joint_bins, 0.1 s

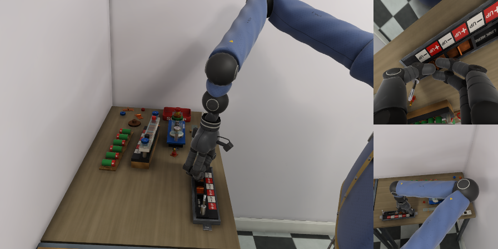R joints 108 24 -114 128 -67 -1 107, 582 -27 28, 8 3 -100, 10 99 4, 0, tips 0 -12 158, 15 9 160, -15 3 159. Torso joints 591. Base. Camera 265 726 611, 40 -80 -45, -87 -48 8

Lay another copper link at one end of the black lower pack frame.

128 128 128 128 128 128 128 0 128 128 128 128 128 128 128 128 128 128 128 128 128
